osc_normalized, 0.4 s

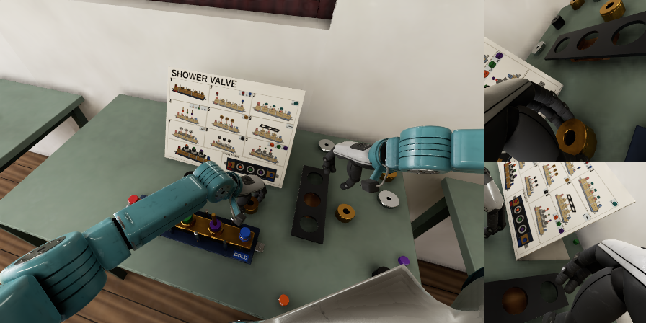R 359 -359 154, 0 0 -100, 100 7 0, 37, tips 15 21 124, 24 73 125, 6 73 125. L 427 -156 26, 0 0 -100, -42 91 0, 44, tips 15 -16 124, 24 -75 125, 7 -75 126. Base. Head -19 50. Camera 110 -25 622, 61 -20 -77, -32 -95 0

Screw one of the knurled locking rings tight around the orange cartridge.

[0.000, 0.000, 0.000, 0.000, 0.000, 0.000, 0.22, 0.000, 0.000, 0.000, 0.000, 0.000, 0.000, 0.000, 0.000, 0.000, 0.001, 0.001, 0.003, 0.000, 0.000, 0.000, 0.45, 0.009, -0.087, -0.018, -0.006, 0.037, -0.009, -0.006, 0.035, -0.016, 0.000, 0.000, 0.000, 0.000, 0.000]
